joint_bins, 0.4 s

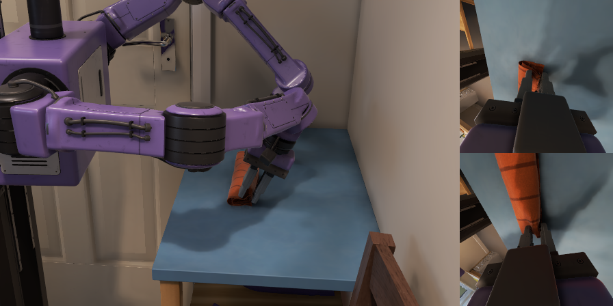R joints 92 19 78 82 -31 -107 10, 452 -28 808, -39 4 -92, 92 -9 -39, 20. L joints 127 12 23 87 -1 -83 132, 476 186 808, -39 4 -92, 91 -10 -39, 20. Torso joints 638. Base. Camera 402 -1086 1377, 1 91 -41, 100 0 2

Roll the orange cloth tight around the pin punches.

155 150 132 171 108 135 147 54 172 148 124 165 102 155 127 54 128 128 128 128
